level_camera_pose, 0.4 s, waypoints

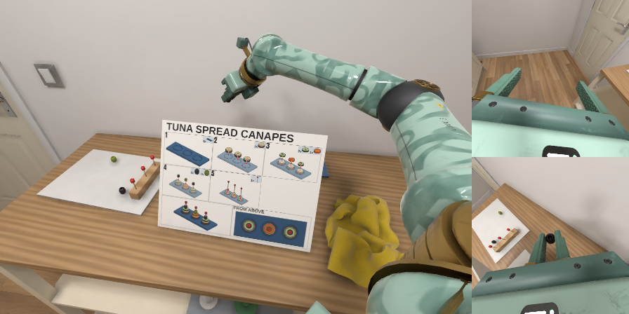R -22 263 640, -47 69 55, 75 -1 66, 18. L -589 217 -265, -81 43 40, 49 12 86, 110. Base. Head -38 38. Camera 541, 0 61 79, 100 0 0
R495566410453569555575499566018 L353554184419543540549512586110 B500500500 E500500

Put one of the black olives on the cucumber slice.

R494566410453569555575499566014 B451445501
